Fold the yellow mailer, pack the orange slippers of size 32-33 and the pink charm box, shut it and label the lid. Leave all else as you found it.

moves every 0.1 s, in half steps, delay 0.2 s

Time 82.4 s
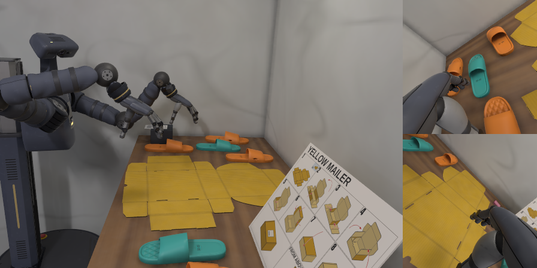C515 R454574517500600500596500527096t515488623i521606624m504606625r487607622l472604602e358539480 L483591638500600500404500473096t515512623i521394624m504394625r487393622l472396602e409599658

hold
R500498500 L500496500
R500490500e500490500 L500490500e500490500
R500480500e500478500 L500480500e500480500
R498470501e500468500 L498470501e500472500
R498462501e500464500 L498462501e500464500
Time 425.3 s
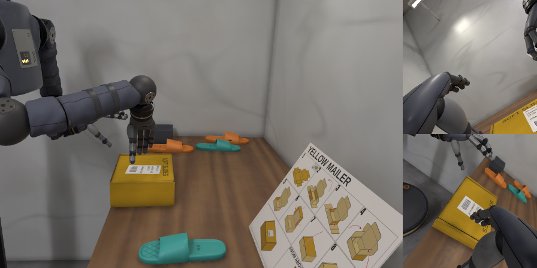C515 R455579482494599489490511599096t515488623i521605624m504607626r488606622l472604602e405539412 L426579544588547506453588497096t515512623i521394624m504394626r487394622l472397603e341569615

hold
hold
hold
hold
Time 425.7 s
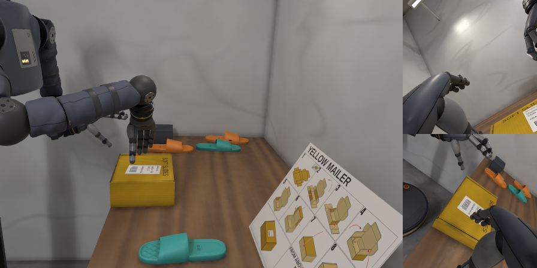C515 R455579482494599489490511599096t515488623i521605624m504607626r488606622l472604602e405539412 L426579544588547506453588497096t515512623i521394624m504394626r487394622l472397603e341569615

hold
hold
hold
hold
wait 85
done
